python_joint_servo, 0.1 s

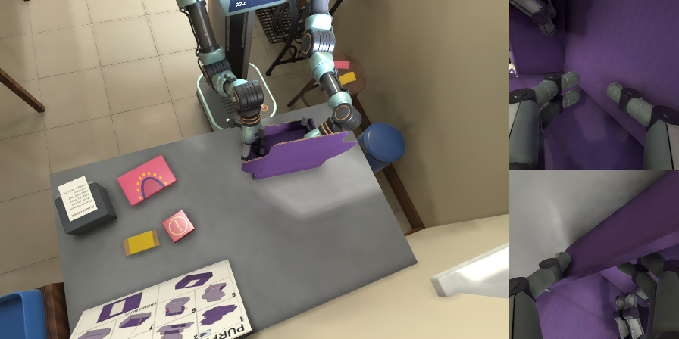R joints 31 -5 104 -5 -110 -131, 602 -217 50, 43 0 -90, -58 77 -27, 54, tips 0 -36 146, 12 37 147, -12 34 147. L joints 53 -18 47 33 -87 -72, 648 -102 31, 5 -72 -69, -2 69 -72, 30, tips 0 23 144, 12 -24 146, -12 -24 146. Torso joints 547. Base. Camera 881 -438 895, -26 23 -94, 40 91 11
right.servo_j([0.543, -0.079, 1.814, -0.087, -1.918, -2.285])
right.gripper.move(0.054)
right.move_thumb(0.000, -0.036, 0.146)
right.move_index(0.012, 0.037, 0.147)
right.move_middle(-0.012, 0.034, 0.147)
left.servo_j([0.930, -0.311, 0.820, 0.584, -1.514, -1.254])
left.gripper.move(0.030)
left.move_thumb(0.000, 0.023, 0.144)
left.move_index(0.012, -0.024, 0.146)
left.move_middle(-0.012, -0.024, 0.146)
torso.move(0.547)
base.move(0.000, 0.000, 0.000)

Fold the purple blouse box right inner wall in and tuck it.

right.servo_j([0.550, -0.088, 1.795, -0.134, -1.889, -2.460])
right.gripper.move(0.051)
right.move_thumb(0.000, -0.035, 0.145)
right.move_index(0.012, 0.032, 0.147)
left.servo_j([0.922, -0.295, 0.762, 0.619, -1.477, -1.290])
left.gripper.move(0.064)
left.move_thumb(0.000, 0.056, 0.148)
torso.move(0.546)
